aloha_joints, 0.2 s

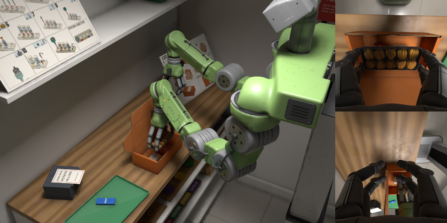R joints 12 22 73 17 72 -153 -124, 587 -275 1073, -4 14 -99, -100 1 4, 24, tips 19 -20 147, 18 20 147, -18 20 147, -18 -20 147. L joints -30 17 46 47 54 -140 -7, 529 -62 964, 1 1 -100, 3 100 1, 121, tips 19 68 147, 18 -69 147, -18 -69 147, -18 68 147. Torso joints 768. Base. Camera -94 1002 1961, 40 -72 -57, -87 -48 0
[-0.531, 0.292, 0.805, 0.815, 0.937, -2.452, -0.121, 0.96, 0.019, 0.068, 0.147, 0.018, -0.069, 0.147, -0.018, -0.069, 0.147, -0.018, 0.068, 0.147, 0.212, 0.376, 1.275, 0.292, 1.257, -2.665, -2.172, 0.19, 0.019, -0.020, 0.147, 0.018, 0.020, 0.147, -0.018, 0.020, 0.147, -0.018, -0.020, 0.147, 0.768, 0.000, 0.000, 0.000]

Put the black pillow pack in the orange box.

[-0.521, 0.317, 0.714, 0.825, 0.877, -2.358, -0.196, 0.84, 0.019, 0.059, 0.149, 0.018, -0.055, 0.151, -0.018, -0.055, 0.150, -0.018, 0.054, 0.150, 0.212, 0.378, 1.271, 0.292, 1.256, -2.665, -2.173, 0.19, 0.019, -0.020, 0.147, 0.018, 0.020, 0.147, -0.018, 0.020, 0.147, -0.018, -0.020, 0.147, 0.768, 0.000, 0.000, 0.000]
